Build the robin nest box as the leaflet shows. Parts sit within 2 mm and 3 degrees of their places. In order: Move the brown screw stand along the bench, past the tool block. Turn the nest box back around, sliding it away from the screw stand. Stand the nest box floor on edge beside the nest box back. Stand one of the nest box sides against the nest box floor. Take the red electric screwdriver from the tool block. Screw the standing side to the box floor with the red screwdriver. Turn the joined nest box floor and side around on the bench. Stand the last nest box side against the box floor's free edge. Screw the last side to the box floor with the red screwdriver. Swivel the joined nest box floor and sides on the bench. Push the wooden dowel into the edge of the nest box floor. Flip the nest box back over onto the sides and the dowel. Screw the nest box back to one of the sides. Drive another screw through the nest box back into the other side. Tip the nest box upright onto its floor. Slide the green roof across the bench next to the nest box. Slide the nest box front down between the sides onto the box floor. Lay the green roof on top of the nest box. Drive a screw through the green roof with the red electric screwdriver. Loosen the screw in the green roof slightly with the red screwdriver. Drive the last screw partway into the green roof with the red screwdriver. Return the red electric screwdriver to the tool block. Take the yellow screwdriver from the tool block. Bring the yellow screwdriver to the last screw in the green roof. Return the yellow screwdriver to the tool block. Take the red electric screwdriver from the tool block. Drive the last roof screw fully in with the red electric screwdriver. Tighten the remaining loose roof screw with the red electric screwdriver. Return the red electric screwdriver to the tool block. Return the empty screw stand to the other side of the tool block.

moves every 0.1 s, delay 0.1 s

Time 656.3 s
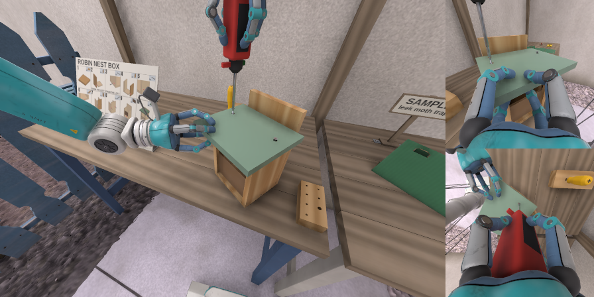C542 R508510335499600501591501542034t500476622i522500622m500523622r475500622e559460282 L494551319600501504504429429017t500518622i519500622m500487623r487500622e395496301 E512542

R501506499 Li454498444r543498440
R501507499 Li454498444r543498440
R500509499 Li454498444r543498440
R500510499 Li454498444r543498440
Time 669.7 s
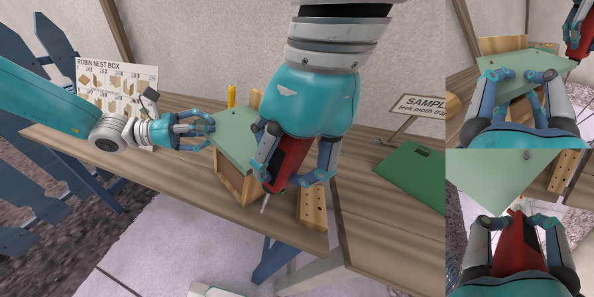C542 R520541284500600501556501417034t500476622i522500622m500523622r474500622e591474278 L494551319600501504504429429017t500518622i519500622m500487623r487500622e395495301 E512542

Li454498444r543498441
Li454498444r543498441
R498498501 Li454498444r543498441
R497498502 Li454498444r543498441
R497498503 Li454498444r543498441
R498497503 Li454498444r543498441
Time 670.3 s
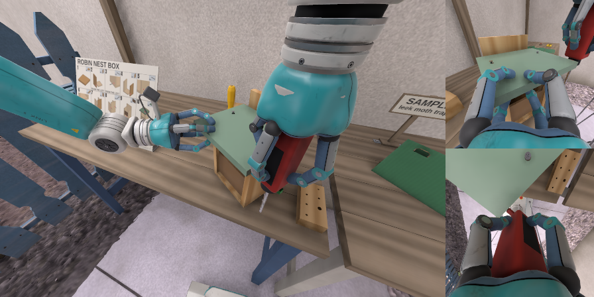C542 R519541284500600501556501417034t500476622i522500622m500523622r474500622e590474278 L494551319600501504504429429017t500518622i519500622m500487623r487500622e395495301 E512542

R498497503 Li454498444r543498441
R497498503 Li454498444r543498441
R496498504 Li454498444r543498441
R497497503 Li454498444r543498441
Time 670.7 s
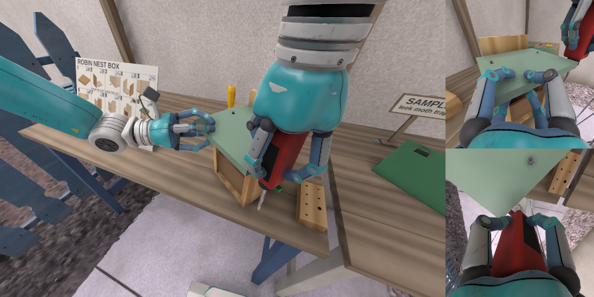C542 R518541286500600501556500417034t500476622i522500622m500523622r474500622e589474278 L494551319600501504504429429017t500518622i519500622m500487623r487500622e395495301 E512542

Li454498444r543498441
Li454498444r543498441
Li454498444r543498441
Li454498444r543498441
R500498498500499500500 Li454498443r543498441
R502498496500497500500 Li454498443r543498441
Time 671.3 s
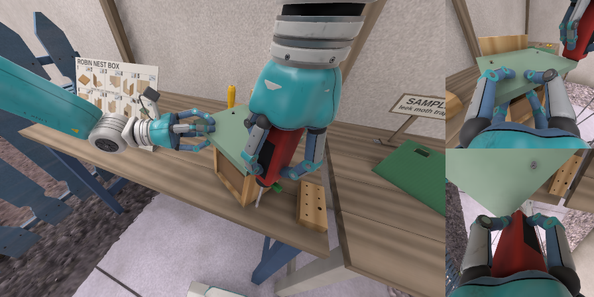C542 R518541287500600501556501417034t500476622i522500622m500523622r474500622e589474278 L494551319600501504504429429017t500518622i519500622m500487623r487500622e395495301 E512542

R503495494500494500500 Li454498443r543498441
R504489494500491500500 Li454498443r543498441
R504481494500488500500 Li454498443r543498441
R503472494500484500500 Li454498443r543498441
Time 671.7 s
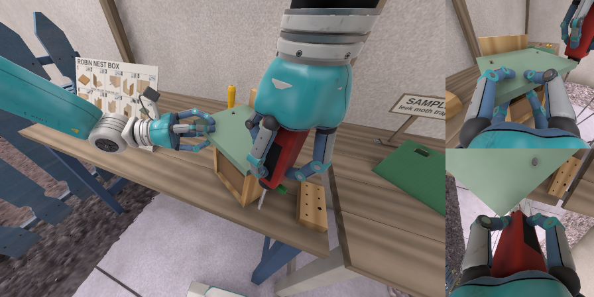C542 R519539285500600501563500422034t500476622i522500622m500523622r474500622e590473278 L494551319600501504504429429017t500518622i519500622m500487623r487500622e395495301 E512542

R502464495500482500500 Li454498443r543498441
R502459496500482500500 Li454498443r543498441
R500456498500482500500 Li454498443r543498441
R500454499500481500500 Li454498443r543498441
